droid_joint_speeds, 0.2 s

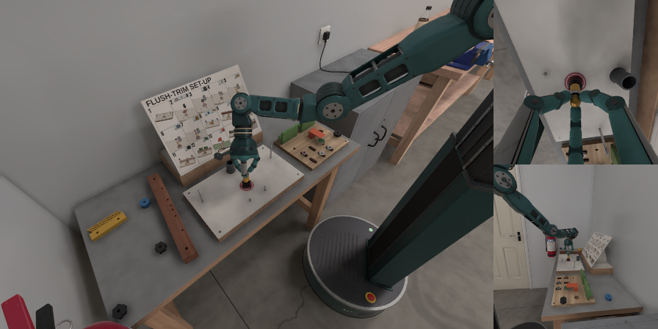R joints -10 41 51 40 -97 85, 564 158 96, 0 0 -100, 32 -95 0, 18, tips 0 -17 153, 14 8 153, -16 9 153. Torso joints 788. Base. Camera 340 663 709, 27 -63 -72, -94 -35 -5

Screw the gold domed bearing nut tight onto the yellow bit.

[-0.04, 0.47, -0.94, -0.26, -0.35, -1.21, 1.00, 0.000, 0.019, -0.001, -0.014, -0.007, 0.000, 0.013, -0.009, -0.003, 0.000, 0.000, 0.000, 0.00]
